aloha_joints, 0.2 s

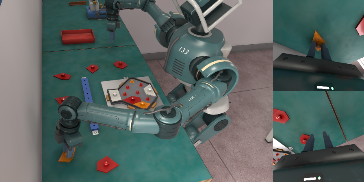R joints 137 87 -121 122 -79 103 -125, 328 -383 108, -1 0 -100, -34 -94 0, 30. L joints 91 33 -91 60 -96 83 -132, 627 271 22, 15 6 -99, -35 94 0, 18. Torso joints 255. Base. Camera 588 813 762, -26 -72 -64, -96 28 8
[1.580, 0.573, -1.596, 1.055, -1.674, 1.452, -2.300, 0.17, 2.389, 1.514, -2.105, 2.131, -1.380, 1.792, -2.174, 0.28, 0.255, 0.000, 0.000, 0.000]

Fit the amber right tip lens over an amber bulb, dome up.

[1.618, 0.572, -1.587, 1.062, -1.663, 1.497, -2.279, 0.00, 2.389, 1.515, -2.105, 2.131, -1.380, 1.793, -2.174, 0.28, 0.255, 0.000, 0.000, 0.000]
